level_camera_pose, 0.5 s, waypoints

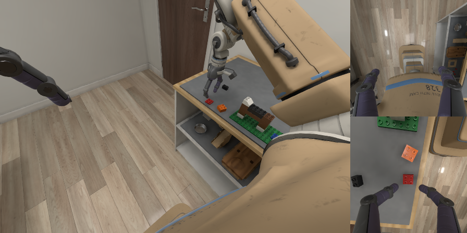R 174 439 548, 0 100 -1, -73 0 -68, 44, tips 0 -31 146, 0 30 146. L -197 111 87, 0 100 0, 79 0 62, 126, tips 0 75 146, 0 -74 147. Base. Head -38 48. Camera 510, 0 74 67, 100 0 0
R543610387500600499427500432044t500500500i500500500 L451528272500600500579500562126t500500500i500500500 B500500500 E500500

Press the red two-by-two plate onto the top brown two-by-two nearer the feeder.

R544612387500600500427500432039t500505500i500495500
